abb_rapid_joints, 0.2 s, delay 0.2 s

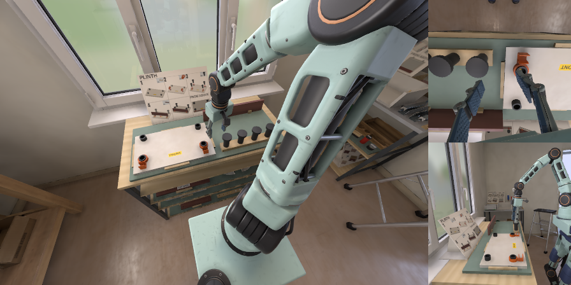R joints 56 19 56 124 -25 39 1, 441 -42 161, 14 0 -99, -27 96 -4, 70. Torso joints 426. Base. Head -17 52. Camera -8 113 675, 59 -18 -79, -30 -95 0
MoveAbsJ [56.2,19.1,56.3,124.5,-25.1,38.8,0.7], vmax, fine, tool0;
g_MoveTo 69.8;
Set_torso [426.0];
Set_base [0.0,0.0,0.0];
Set_head [-17.4,51.9];

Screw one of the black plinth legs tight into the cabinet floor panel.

MoveAbsJ [59.8,24.2,55.4,118.7,-26.6,49.3,-13.1], vmax, fine, tool0;
Set_base [-0.1,-0.1,0.0];
